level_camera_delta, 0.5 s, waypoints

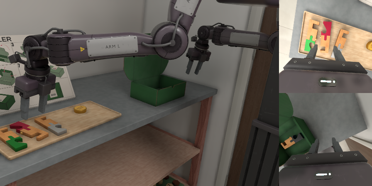R 295 306 1299, -15 97 19, 91 6 40, 44. L -301 337 740, -17 98 9, 47 0 88, 54. Base. Camera 422, 2 32 95, 100 -8 0

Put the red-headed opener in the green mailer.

R499500500 L499565501500500500500 B500500500
